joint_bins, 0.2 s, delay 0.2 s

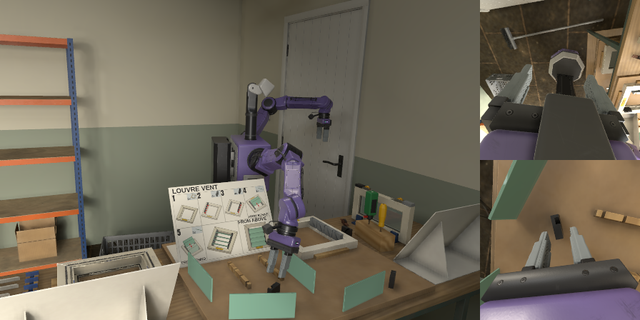R joints 153 63 -94 54 36 -61 -123, -6 -875 108, -25 -22 -94, -65 76 0, 36. L joints 152 20 38 76 4 -111 65, 523 180 371, 0 0 -100, 0 -100 0, 94. Torso joints 748. Base. Camera -292 -1909 708, 15 97 -22, 99 -14 3

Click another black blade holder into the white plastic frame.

128 129 128 127 128 127 128 97 128 128 128 128 128 128 128 255 128 128 128 128
